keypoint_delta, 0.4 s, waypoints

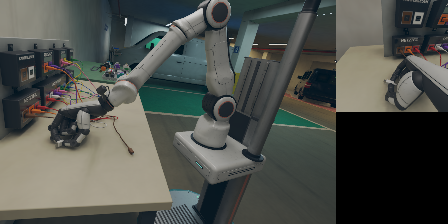R -299 362 529, -16 85 -51, -96 -1 29, 0, tips 26 51 154, 26 77 157, 9 64 89, -14 61 79, -31 59 72. Base. Camera 1210, 6 31 95, 98 -18 0

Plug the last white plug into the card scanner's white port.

R500501500507500498493500502t499496501i499511500m500498516r500498509l501497508
